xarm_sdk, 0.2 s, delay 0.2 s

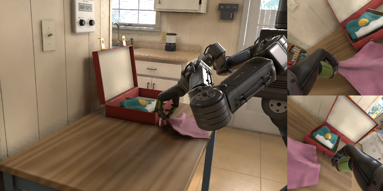R 385 -101 139, 5 9 -100, 100 2 5, 0, tips 14 43 124, 21 53 126, 4 52 125, -13 51 122, -27 53 109. L 392 181 95, 3 -4 -100, -99 -15 -2, 0, tips 16 -42 122, 21 -57 124, 4 -58 125, -12 -54 121, -27 -56 109. Base. Camera 99 1160 461, 36 -89 -27, -92 -39 4
right.set_servo_cartesian([385.4, -101.3, 138.8, 177.0, -4.8, 91.3])
right.set_gripper_position(0)
right.move_thumb(14.3, 43.3, 123.9)
right.move_index(21.2, 53.0, 125.6)
right.move_middle(3.8, 51.7, 125.3)
right.move_ring(-12.5, 50.5, 121.7)
right.move_little(-27.1, 52.6, 109.4)
left.set_servo_cartesian([391.7, 180.8, 95.0, -178.6, -2.3, -81.7])
left.set_gripper_position(2)
left.move_thumb(15.6, -42.3, 121.8)
left.move_index(21.3, -57.3, 124.2)
left.move_middle(4.1, -57.8, 124.6)
left.move_ring(-12.1, -53.7, 121.4)
left.move_little(-27.3, -55.5, 109.4)
base.move(0.0, 0.0, 0.0)

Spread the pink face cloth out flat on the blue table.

right.set_servo_cartesian([385.4, -98.3, 139.2, 177.0, -4.6, 91.3])
right.move_thumb(15.1, 46.8, 123.4)
right.move_index(20.9, 49.8, 124.5)
right.move_middle(4.0, 50.9, 124.6)
right.move_ring(-12.5, 49.8, 121.7)
right.move_little(-27.0, 52.6, 109.4)
left.set_servo_cartesian([391.6, 184.3, 94.2, -178.7, -2.5, -81.7])
left.set_gripper_position(0)
left.move_thumb(16.8, -54.1, 116.8)
left.move_index(20.4, -50.4, 121.9)
left.move_middle(4.3, -53.9, 122.8)
left.move_ring(-12.1, -53.6, 121.5)
left.move_little(-27.4, -55.4, 109.4)
base.move(-0.3, 95.5, 0.2)
